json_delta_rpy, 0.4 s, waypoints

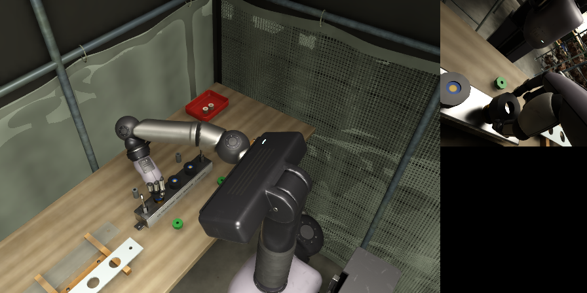R 492 -95 88, 0 0 -100, -96 29 0, 24, tips 13 15 105, 13 64 105, 5 38 53, -9 36 47. Base. Camera -101 347 977, 44 -55 -71, -79 -62 -1

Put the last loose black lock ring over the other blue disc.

{"arm": {"position": {"x": 0.7, "y": -0.2, "z": -10.9}, "rotation": {"roll": -0.1, "pitch": -0.1, "yaw": -0.2}, "grip": 0.12, "thumb": {"thumb_x": 1.3, "thumb_y": 18.3, "thumb_z": -3.9}, "index": {"index_x": 1.0, "index_y": -17.8, "index_z": -3.9}, "middle": {"middle_x": 0.0, "middle_y": -0.5, "middle_z": 0.3}, "ring": {"ring_x": 1.0, "ring_y": -1.4, "ring_z": 0.6}}, "base": {"forward": -0.1, "left": 0.3, "turn_left": 0.0}}
